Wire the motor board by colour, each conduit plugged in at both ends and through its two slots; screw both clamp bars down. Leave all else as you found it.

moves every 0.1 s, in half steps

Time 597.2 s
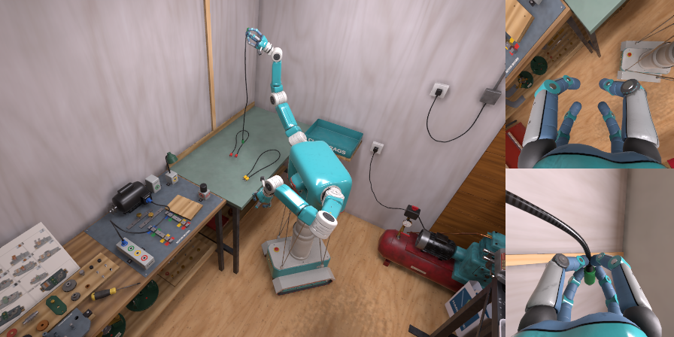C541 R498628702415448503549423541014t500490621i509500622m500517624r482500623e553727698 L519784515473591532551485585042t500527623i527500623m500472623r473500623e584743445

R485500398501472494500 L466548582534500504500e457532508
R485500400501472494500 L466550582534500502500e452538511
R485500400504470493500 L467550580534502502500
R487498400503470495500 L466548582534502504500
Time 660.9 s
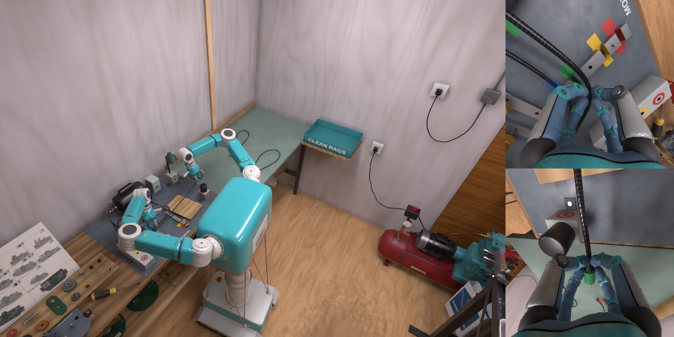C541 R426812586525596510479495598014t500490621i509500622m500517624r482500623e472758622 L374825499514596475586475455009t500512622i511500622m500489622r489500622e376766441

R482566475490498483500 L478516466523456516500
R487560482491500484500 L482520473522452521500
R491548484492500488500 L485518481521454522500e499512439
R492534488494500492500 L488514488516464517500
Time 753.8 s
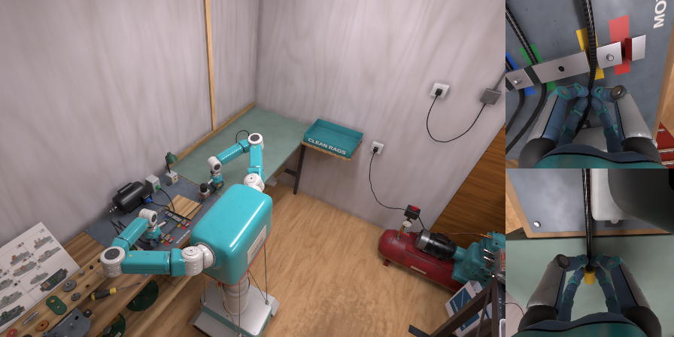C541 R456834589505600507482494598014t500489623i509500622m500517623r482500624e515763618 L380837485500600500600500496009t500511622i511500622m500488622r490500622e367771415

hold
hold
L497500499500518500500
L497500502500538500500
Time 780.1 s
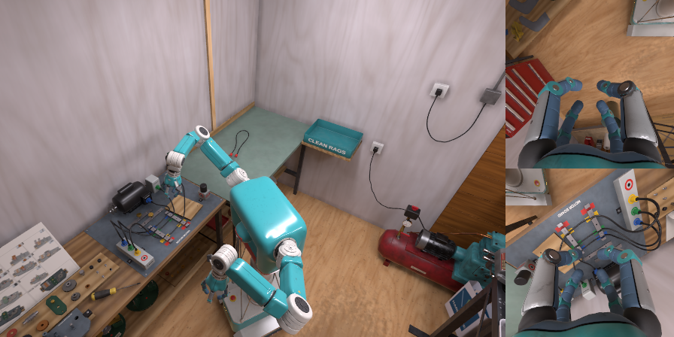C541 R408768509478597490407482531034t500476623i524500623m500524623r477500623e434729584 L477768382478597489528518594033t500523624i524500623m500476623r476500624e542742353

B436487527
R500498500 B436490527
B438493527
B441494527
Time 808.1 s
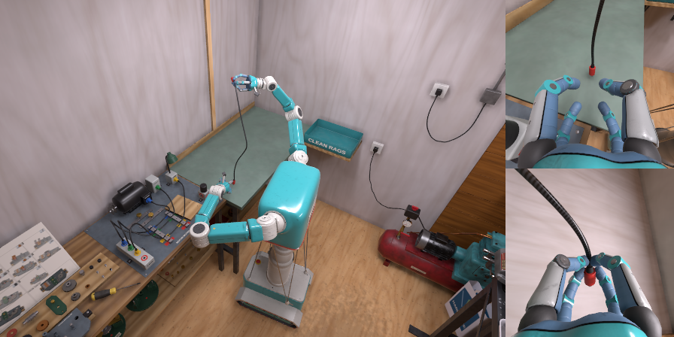C541 R482673633405488470496412548014t500490622i509500622m500518624r483500624e576735661 L472814578521549585578440516041t500527624i528500623m500473623r472500624e449785460

L531538565521492504500
L531534563521490504500
L526528556519490503500
R504496498 L519524551514492503500
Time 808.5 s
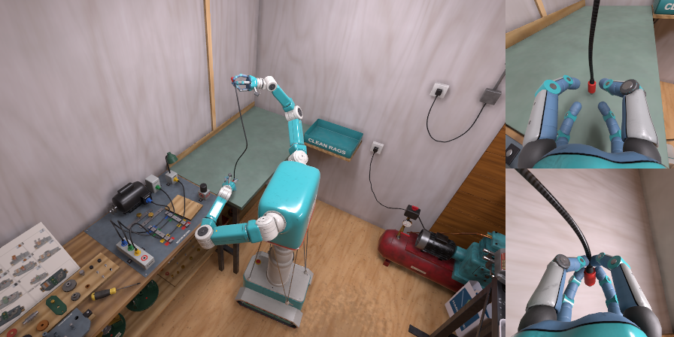C541 R482673633405488470496412548014t500490622i509500622m500518624r483500624e576735661 L478821590515538591579440513041t500527624i528500623m500473623r472500624e453804471

L515522546508496503500
L511520541505498502500
L508516536
Ri472500477 L507514532
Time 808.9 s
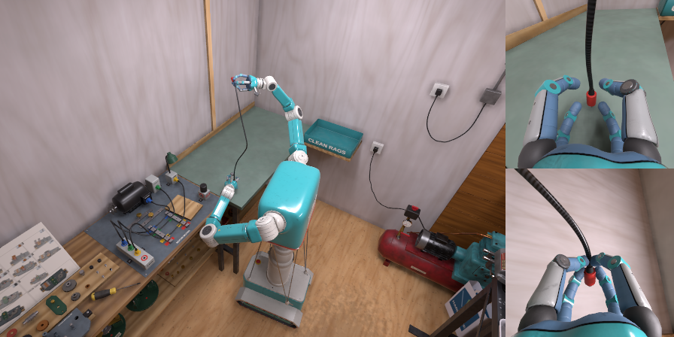C541 R482673633405488470496412548014t500490622i509500622m500518624r483500624e576735661 L480826600512534593579440511041t500527624i528500623m500473623r472500624e457813479

L506512530
L505512528
L503506518
L503500507
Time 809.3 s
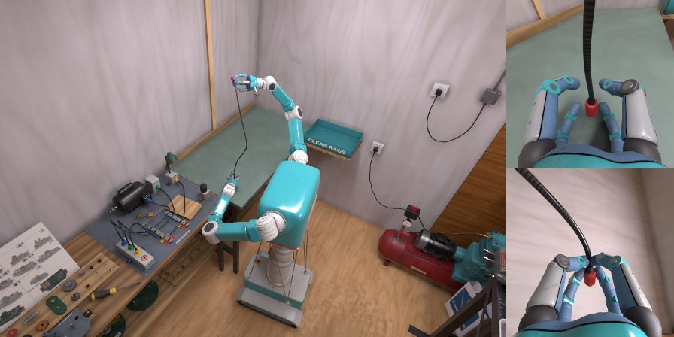C541 R482673633405488470496412548014t500490622i509500622m500518624r483500624e576735661 L481829606512534593579440511041t500527624i528500623m500473623r472500624e459814485

hold
hold
hold
L502498499i499500500m500501500r501500500
L504498498t500495500i495500500m500504500r505500500
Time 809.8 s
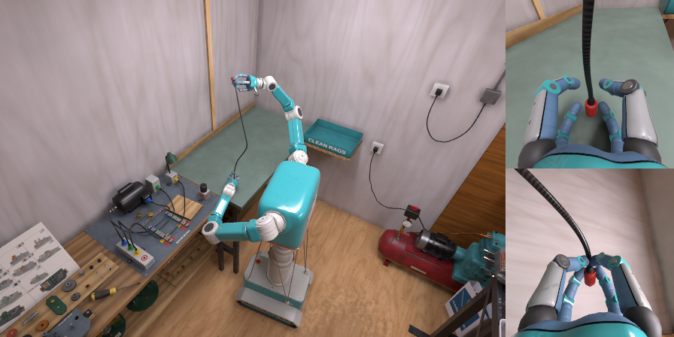C541 R482673633405488470496412548014t500490622i509500622m500518624r483500624e576735661 L481829606512534593579440511041t500527624i528500623m500473623r472500624e460814485

L506498498t500487500i487500500m500512500r513500500
Lt500487500i487500500m500512500r513500500
Lt500487500i487500500m500512500r514500500
Lt500493499i493500499m500500499r501500499
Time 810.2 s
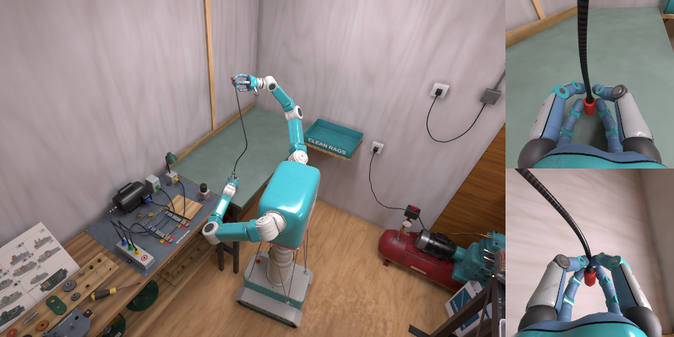C541 R482673633405488470496412548014t500490622i509500622m500518624r483500624e576735661 L481829606512534593579440512021t500514624i516500624m500480625r480500625e460815485

Lt500495499i493500499
L502498499501498502500t500493497i490500495m500515494r516500493
Lt500485491i478500486m500528486r529500485e498498501
L502496499500500500500t500478484i469500475m500537476r539500474
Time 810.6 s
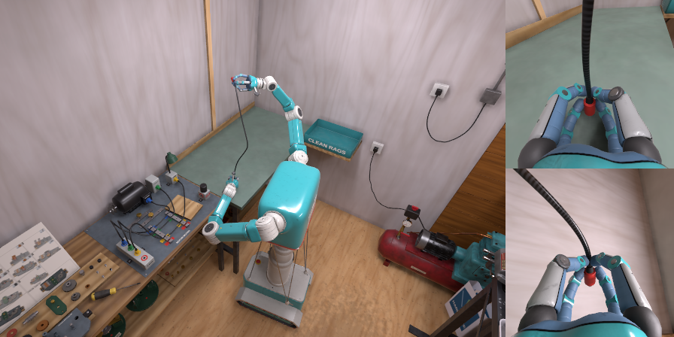C541 R482673633405488470496412548014t500490622i509500622m500518624r483500624e576735661 L482829606511534593580441512015t500509622i511500622m500481624r482500625e460815485

L500496500t500478483i469500474m500538473r539500471
Lt500478484i469500475
Lt500479485i470500476r538500472
hold
hold
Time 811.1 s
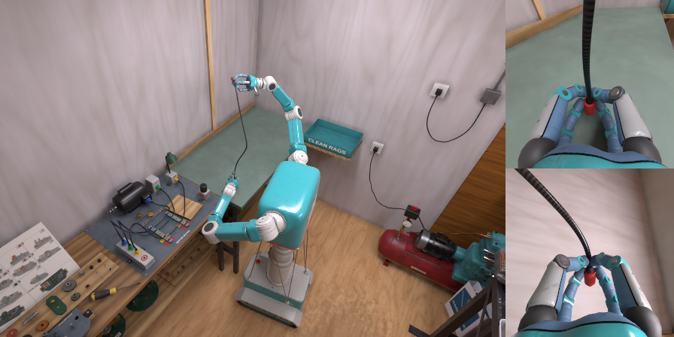C541 R482673633405488470496412548014t500490622i509500622m500518624r483500624e576735661 L481829606512534593579440512014t500509622i510500622m500482624r483500624e459814485

hold
hold
hold
R505484502498500496500 L498478490498500501500
R509470507498500490500 L495456478496500500500
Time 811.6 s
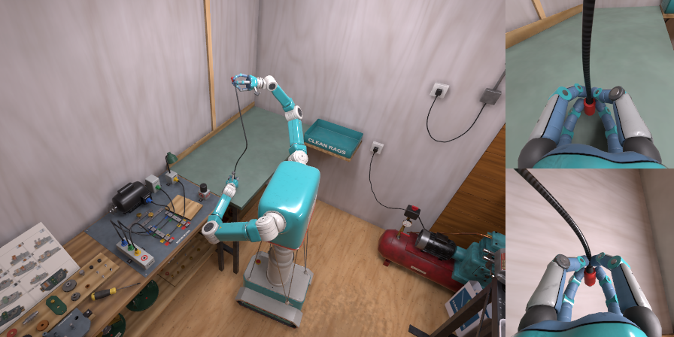C541 R482673634405488470496412548014t500490622i509500622m500518624r483500624e575735661 L481829605512534593579440512014t500509622i510500622m500482624r483500624e459813485

R514464512496500484500 L490442465496502500500
R516462517495502478500 L485436454496502500500
R519466525493502473500 L481434445493502499500
R524476527493504468500 L479430435493502499500
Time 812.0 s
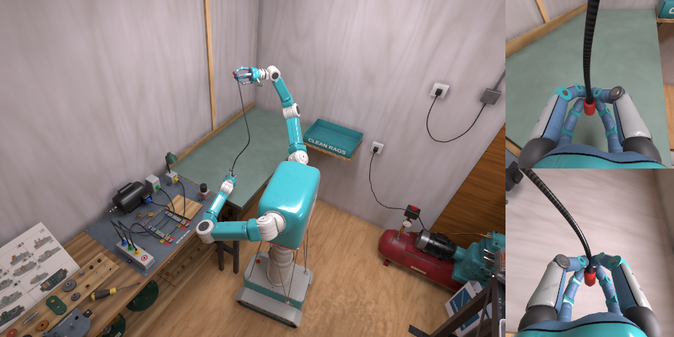C541 R485665638404503471482416552013t500490622i509500622m500518624r483500624e570727655 L478814595513538591579441514014t500509622i510500622m500482624r483500624e452801477

R533506527491506463500 L477428423493502499500
R541538526489508459500 L475426413491502499500
R545560529490510456500 L470426406491502499500
R545572535491512454500e528500506 L467428401491502499500
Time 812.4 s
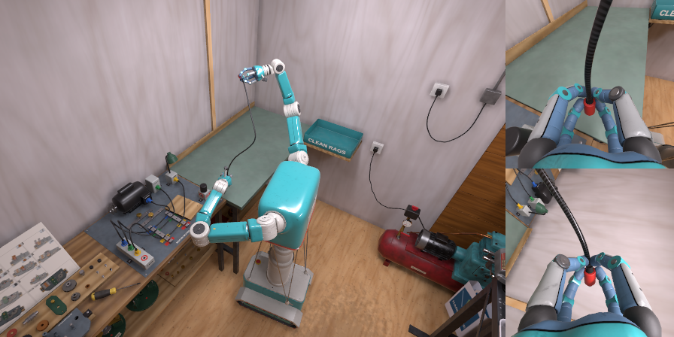C541 R492671644407526474463427558013t500490622i509500622m500518624r483500624e571723652 L473801579514543589579441516014t500509622i510500622m500482624r483500624e449783459

R544580542491516452500 L464430394491502499500
R542588549491518452500 L464434387491502499500
R536596565492520449500 L463440385490502498500
R533604573494524450500 L463446385490502498500
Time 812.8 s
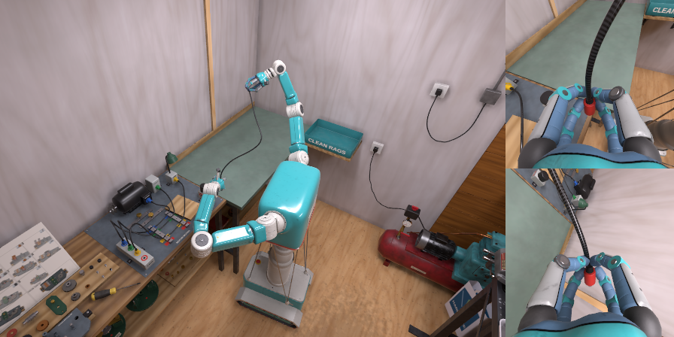C541 R502694656422561484447451570013t500490622i509500622m500518624r482500624e576725655 L463785552515550586579442520014t500509622i510500622m500482624r483500624e455772435

R525624544496524454500 L464454387492502497500
R519648509497524456500e549552534 L463458392492502497500
R510662476499526457500e553548528 L464464394493502499500
R502668454500528459500 L464468394493502499500
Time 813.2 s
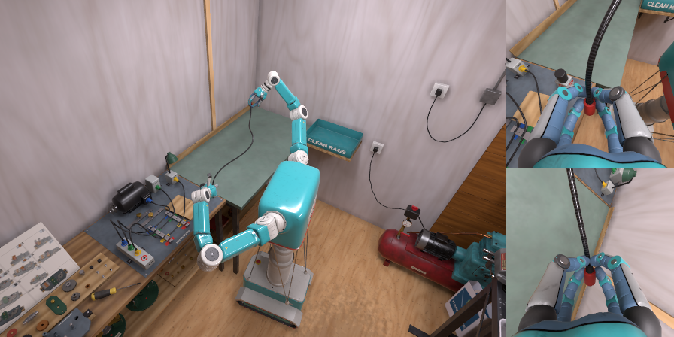C541 R507726661445583495449471581013t500490622i509500622m500518624r482500624e585735661 L455776528516554582579442522014t500509622i510500622m500482624r483500624e466768417

R495660435501528461500 L466474397493502499500
R489646427504526464500 L469480405493502499500
R485622428505522470500 L472486416495502498500
R486600434504520474500e461494499 L476492428495500498500
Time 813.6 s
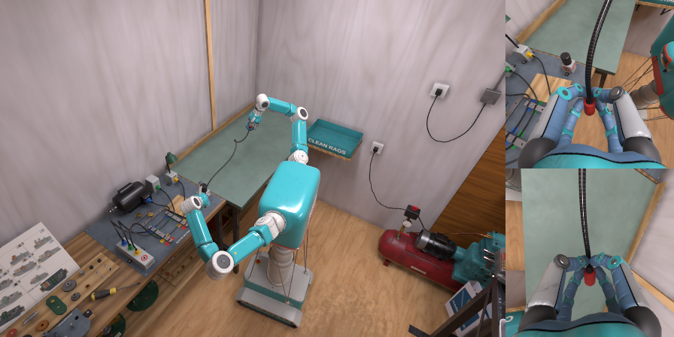C541 R506756648467594506458480589013t500490622i509500622m500518624r482500624e584739663 L449772509517558580579443524014t500509622i510500622m500482624r483500624e477764407

R490562456502514484500 L485494454
R498522479 L495496483
R500504496499500498500 L501498497
hold
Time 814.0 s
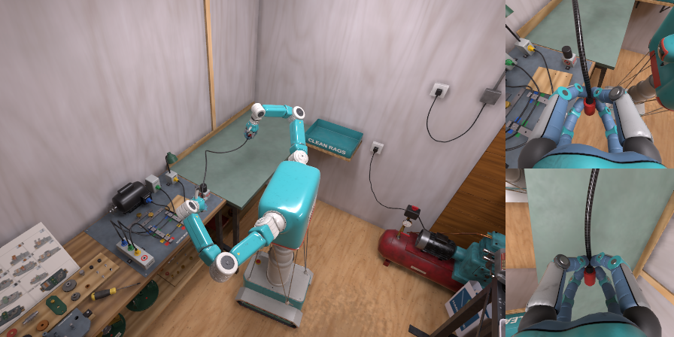C541 R504768640477597510464482591014t500490622i509500622m500518624r483500624e579738663 L446771501518559579578443525014t500509622i510500622m500482624r483500624e480762405

hold
hold
hold
hold
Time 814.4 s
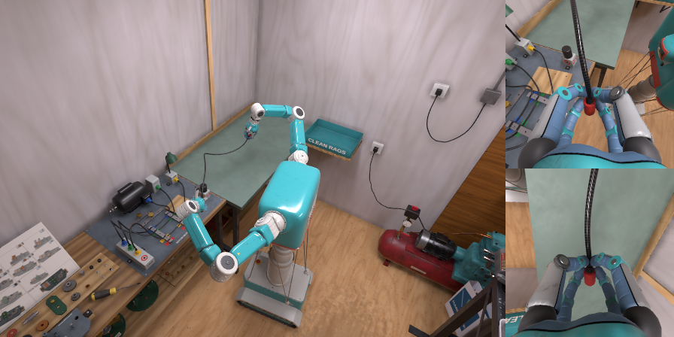C541 R504768640477597510463482591014t500490622i509500621m500518624r483500624e579738663 L446771501518559579578443525014t500509622i510500622m500482624r483500624e480762405

R502496499
R503496501
hold
hold
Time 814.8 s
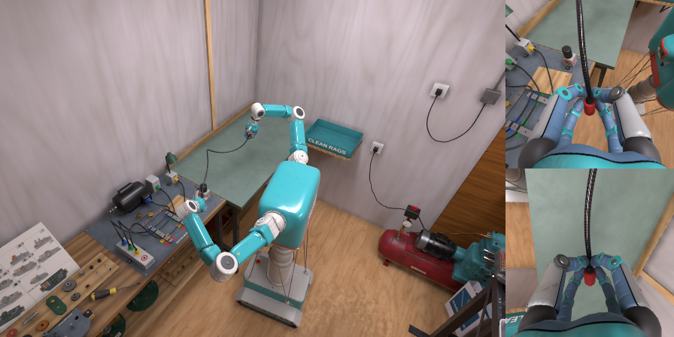C541 R504767641477597510463482591014t500490622i509500621m500518624r483500624e579738663 L446771501518559579578443525014t500509622i510500622m500482624r483500624e480762405

hold
Lm500537474
hold
hold
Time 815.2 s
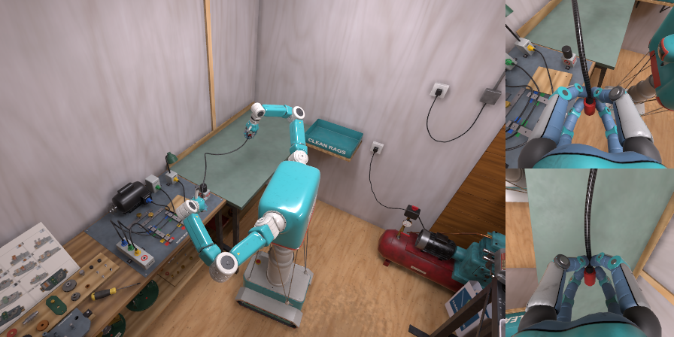C541 R504768641477597510464482591014t500490622i509500621m500518624r483500624e579738663 L446771501518559579578443525014t500509622i510500622m500482624r483500624e480762405

hold
hold
hold
hold
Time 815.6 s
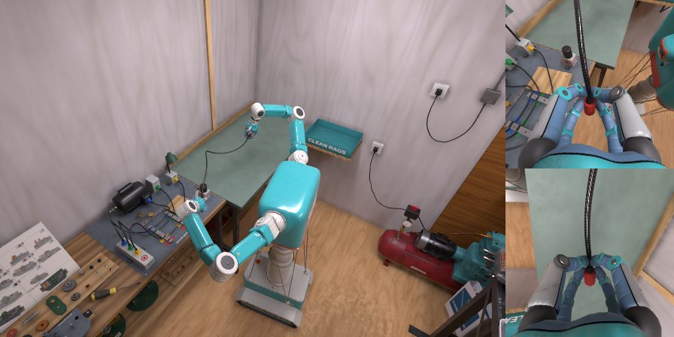C541 R504768641477597510463482591014t500490622i509500621m500518624r483500624e579738663 L446771501518559579578443525014t500509622i510500622m500482624r483500624e480762405

R499498498 B500499501
B499499506
B497499514
R504496498 B496499524
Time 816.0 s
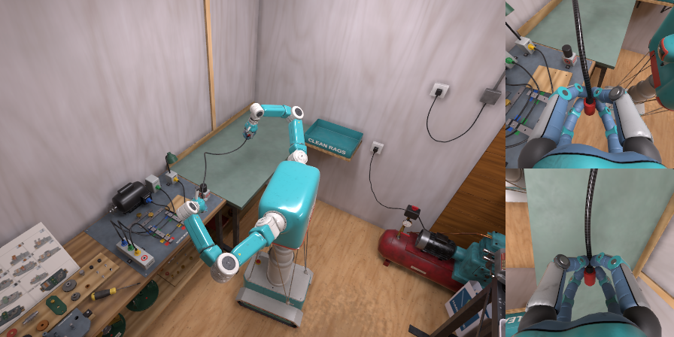C541 R502768639477597509462482591014t500490622i509500621m500518624r483500624e577738663 L447771499516559579577443527014t500509622i510500622m500482624r483500624e483762403

L505496496 B494500531
R501496497 B492501539
L499498498 B491502546
B491503555
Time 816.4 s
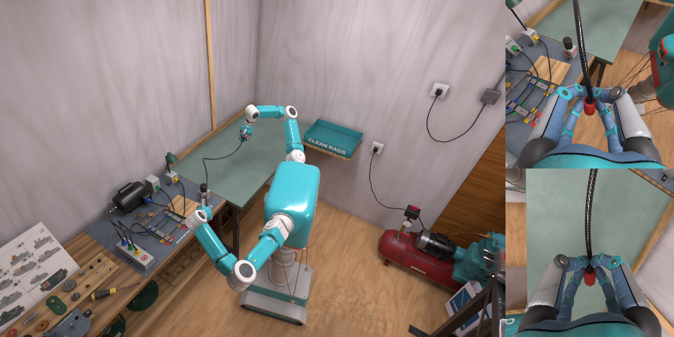C541 R494767631476597506452482586013t500490622i509500621m500518624r483500624e565738664 L455771485507559580574443535014t500509622i510500622m500482624r483500624e501762395

B490504562
R498498498 L500498498 B488506569
L502498498 B487507575
B486509584
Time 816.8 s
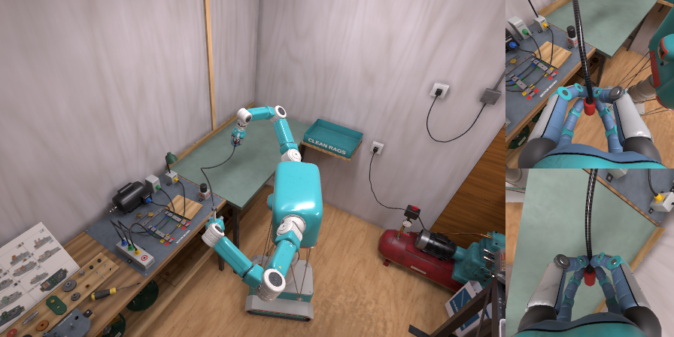C541 R482767618475597502438482576013t500490622i509500621m500518624r483500624e547738662 L469771467493559581567443547014t500509622i510500622m500482624r483500624e529762386

B486510593
B486512601
R500498498 L502496498 B487513606
B487515608
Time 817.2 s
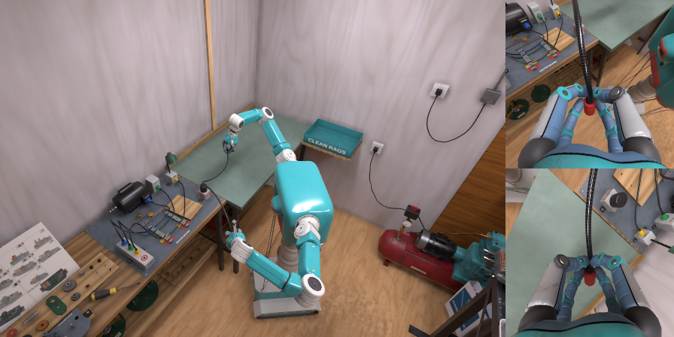C541 R472767601475597498425482564013t500490622i509500621m500518624r483500624e524738655 L487771450479559578557443559014t500509622i510500622m500482624r483500624e567762382

B487516607
B487518605
B488520602
B488522598
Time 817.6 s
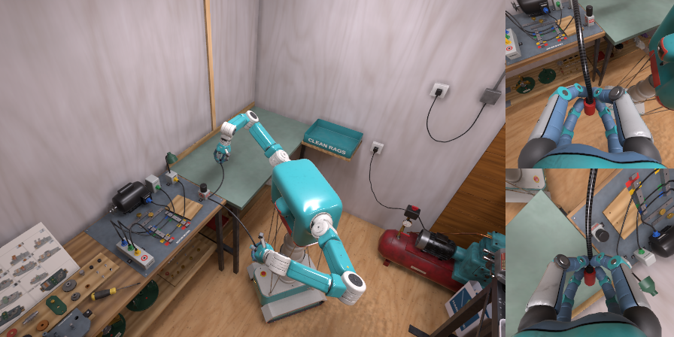C541 R463767577476597492412482544014t500490622i509500621m500518624r483500624e501738642 L513771434461559571542443571014t500509622i510500622m500482624r483500624e605762386

B489523593
B489525586
B490527575
R501498503 B491529568
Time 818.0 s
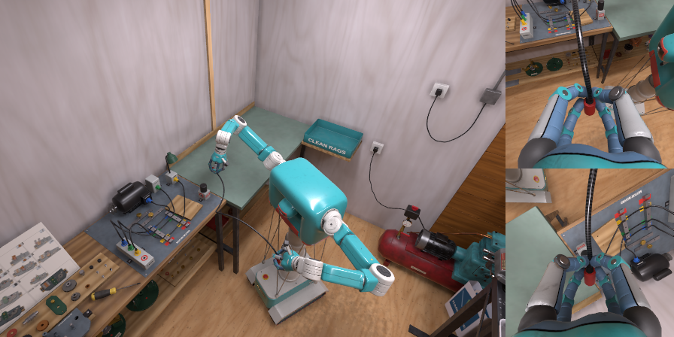C541 R458767552479597487405482524014t500490622i509500621m500518624r483500624e483738626 L538771424447559561525443578014t500509622i510500622m500482624r483500624e635762396

B492530559
L498498499 B493532544
L497498500 B494533534
B495534522
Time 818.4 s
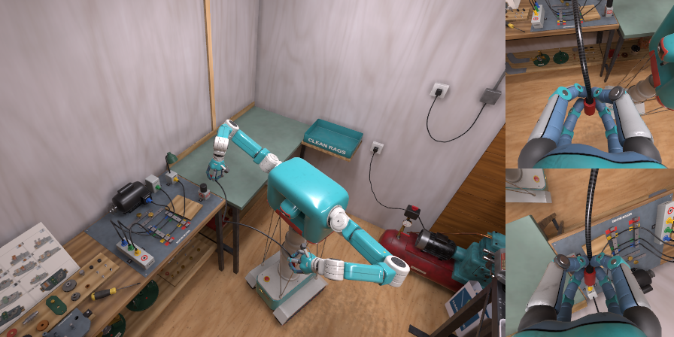C541 R457768538480597485402482512014t500490622i509500621m500518624r483500624e473738615 L552771420440559554516443581014t500509622i510500622m500482624r483500624e652762404

R500496503 L497498500
hold
hold
hold
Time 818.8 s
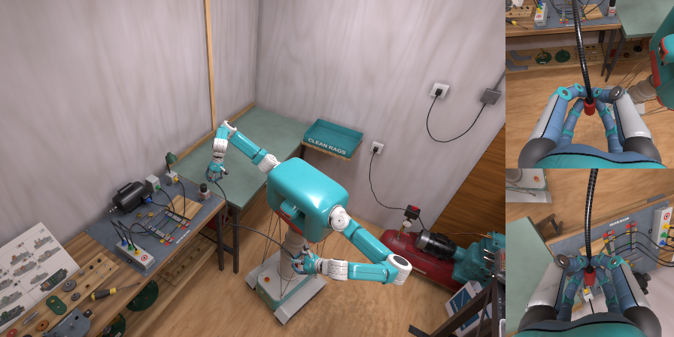C541 R457767535481597484402482510014t500490622i509500621m500518624r483500624e471738612 L554771419438559552514443581014t500509622i510500622m500482624r483500624e654762405

hold
B500500500
hold
hold
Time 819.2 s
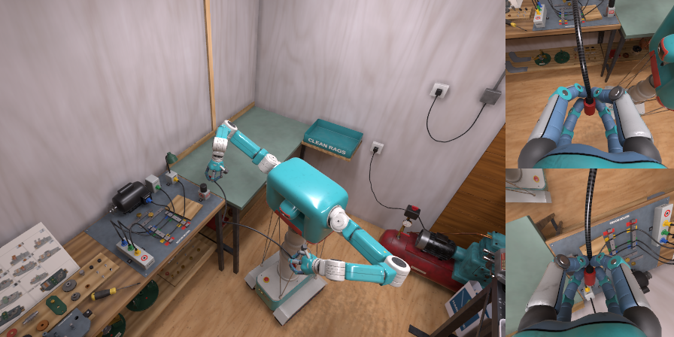C541 R456767536481597484402482511014t500490622i509500621m500518624r483500624e471738613 L551771419439559553514443581014t500509622i510500622m500482624r483500624e652762404

R504496498 L510496500
R507494498
R501498498
R499500502
